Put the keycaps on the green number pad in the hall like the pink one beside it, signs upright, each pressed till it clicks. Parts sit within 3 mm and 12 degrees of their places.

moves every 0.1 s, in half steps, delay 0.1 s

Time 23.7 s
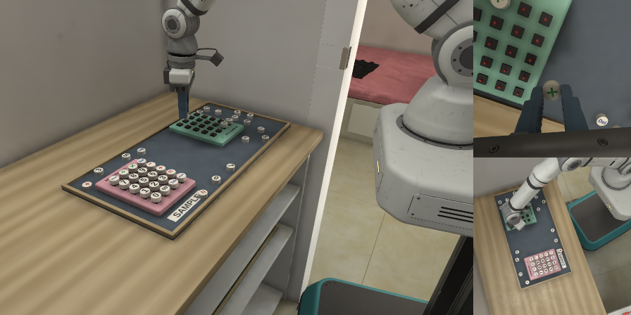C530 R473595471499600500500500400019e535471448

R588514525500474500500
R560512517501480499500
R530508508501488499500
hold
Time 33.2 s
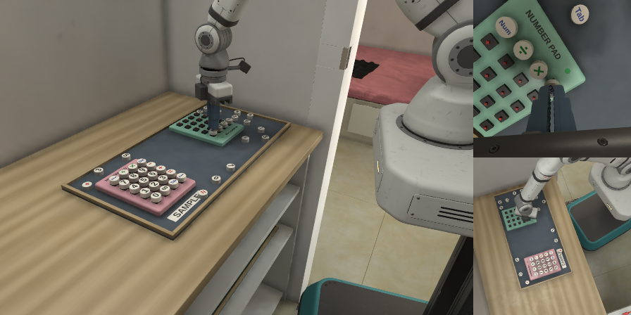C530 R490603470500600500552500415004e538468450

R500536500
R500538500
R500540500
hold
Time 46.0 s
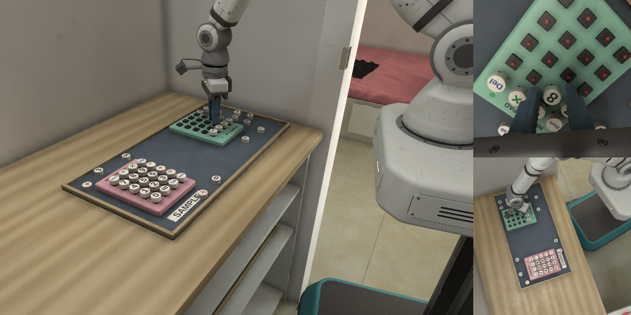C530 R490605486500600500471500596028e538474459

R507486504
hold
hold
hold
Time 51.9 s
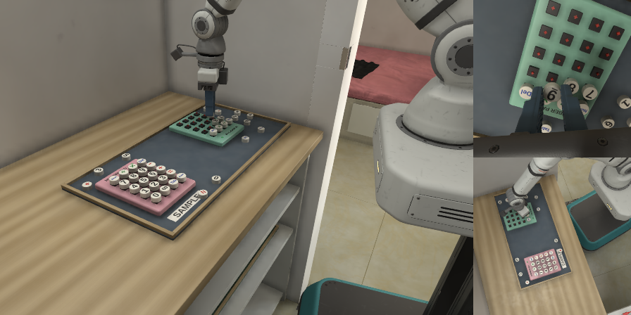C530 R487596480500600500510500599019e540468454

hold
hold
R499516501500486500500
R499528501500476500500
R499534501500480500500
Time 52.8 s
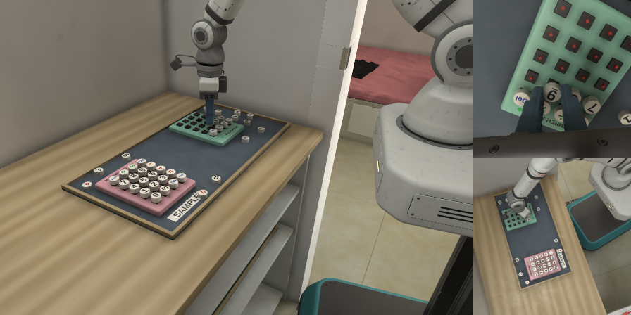C530 R487603480500600500499500600019e537472455

R501510501500500500510
hold
hold
hold
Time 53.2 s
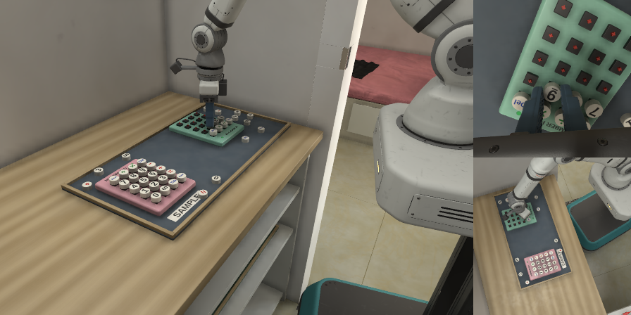C530 R487604480500600500499500600019e537473456

R502502504
R502494504
R502486504500500500479
hold
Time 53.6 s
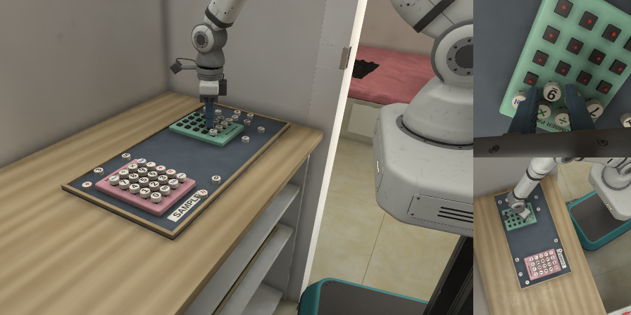C530 R487604480500600500499500600029e537473455

R501496501
hold
hold
hold
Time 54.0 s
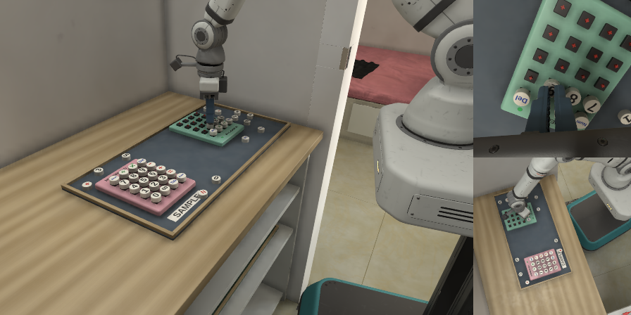C530 R487602480500600500499500600005e538472455

R500504503
R500514503
R500526503
R501534501
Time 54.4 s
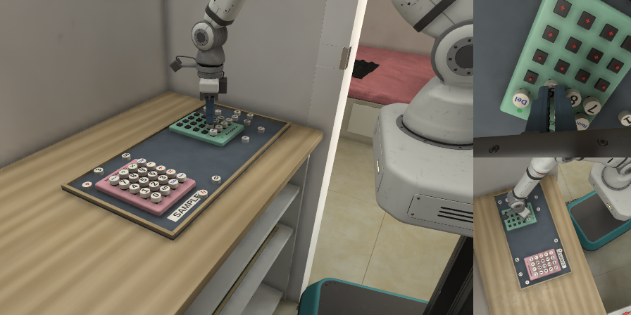C530 R487604480500600500499500600005e537472455

R501538501
R500540500
hold
R500540500499500499500
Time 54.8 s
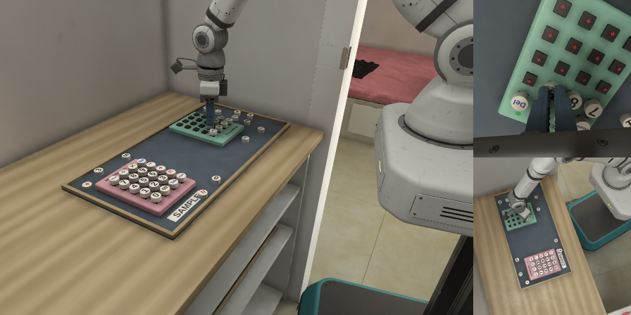C530 R487605480500600501499499600005e536474456

hold
hold
R500508500
R502482504499498499525
R503470524499492499500
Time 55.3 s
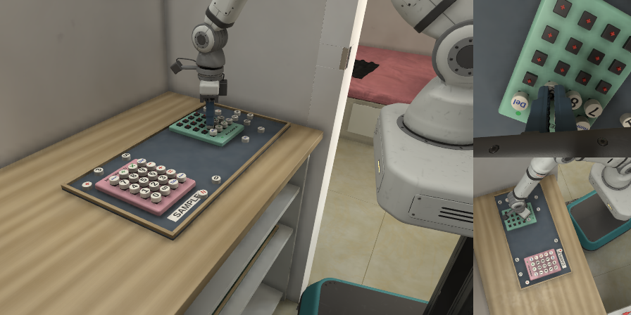C530 R487604480500600500499500600005e537473456

R508470548499486501500
R507482582499478501500
R507492606500472500500
R510500617500470500500
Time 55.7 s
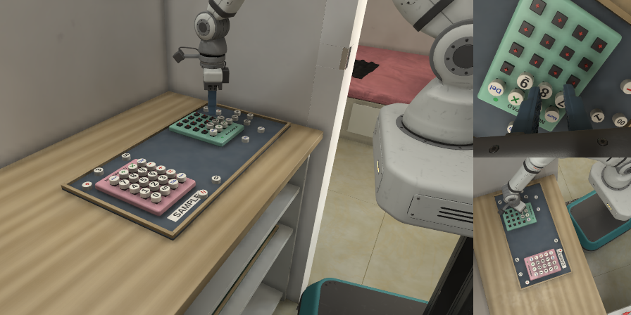C530 R488599491500600500487500599029e540472459

R512510615500470500500
R508528599500468500500
R505542575500470500500
R504548544500478500500
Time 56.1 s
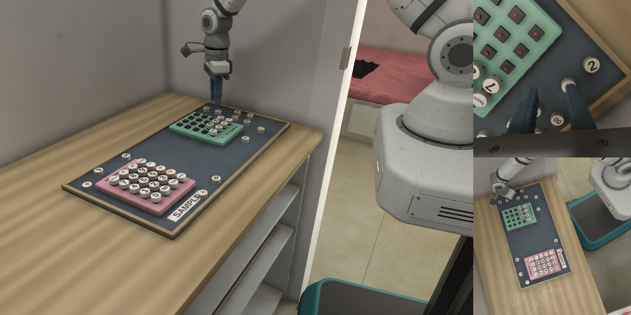C530 R490602512500600500466500594030e542479471

R503542521501486501500
R502526507
hold
R501504501500500500500
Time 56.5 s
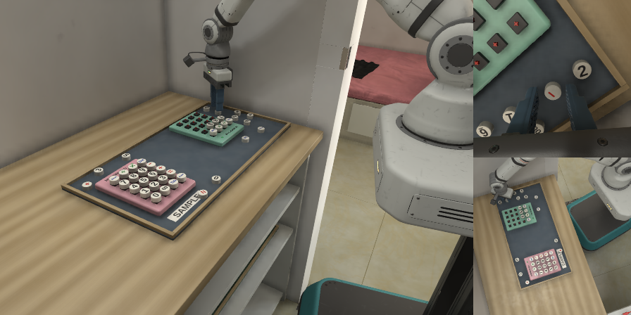C530 R491608516500600500458500591030e541486475

R501504501
hold
hold
R500510503
R502518504
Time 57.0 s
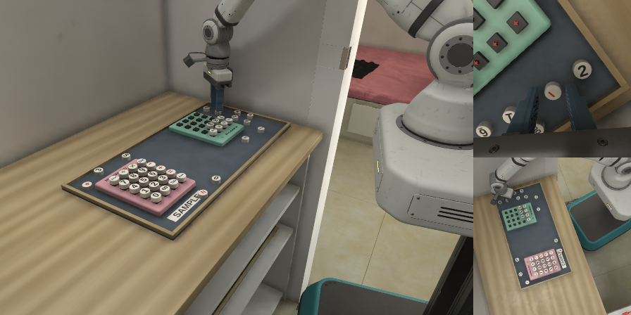C530 R491608516500600500458500591030e541486475

R502522504
R500516503
R500510503
hold
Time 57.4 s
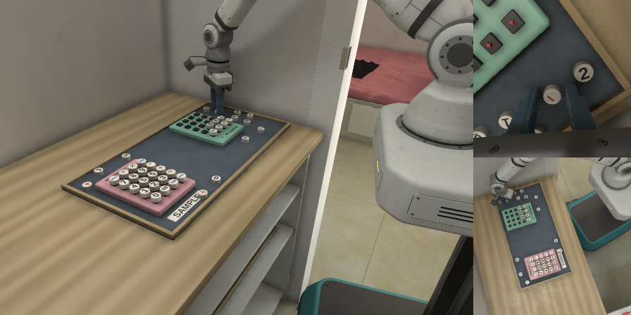C530 R491611516500600500458500591030e540488476

hold
R500502500500500500470
R500502500
hold
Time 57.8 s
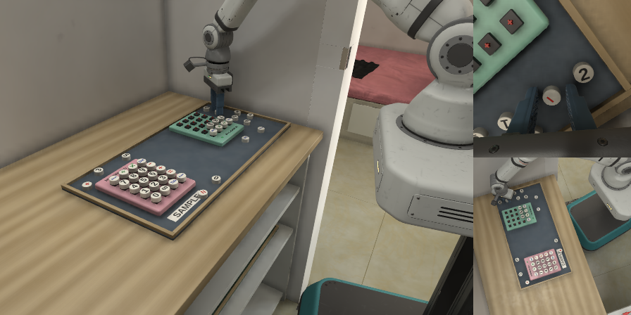C530 R491612517500600500458500591027e540488476

hold
R500498503
R500478500
R498454493499502501500
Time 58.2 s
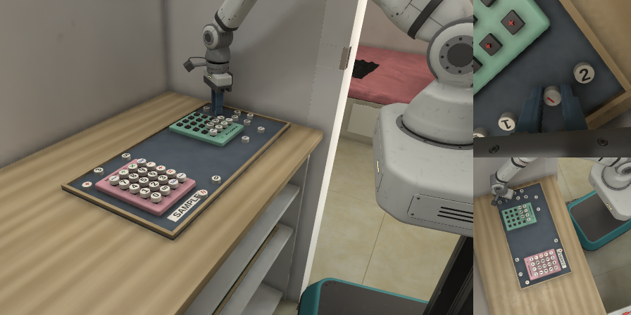C530 R491611516500600500458500591019e540488476

R496436475499506501500
R493434454499508499500
R488446427499508499500
R482460406500508500500
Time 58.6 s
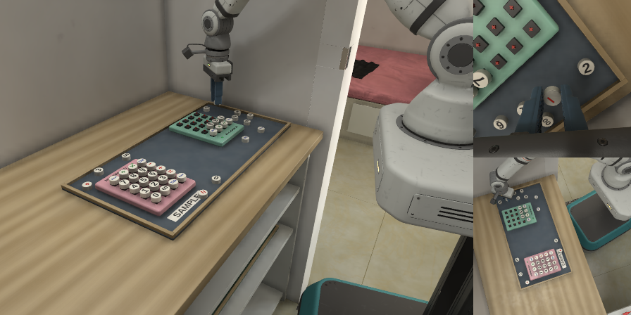C530 R490600512500600500461500592019e542479471

R483480396500508500500
R482494395500510500500
R483510396499510499500
R482514400499508499500
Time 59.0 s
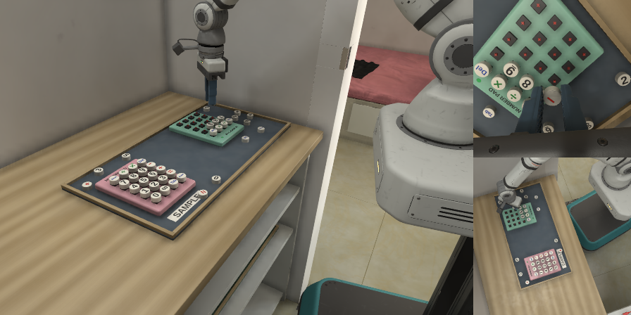C530 R486594491500600500466500594019e541470459

R486514420499506499500
R490512445499506501500
R496508475
R500504492
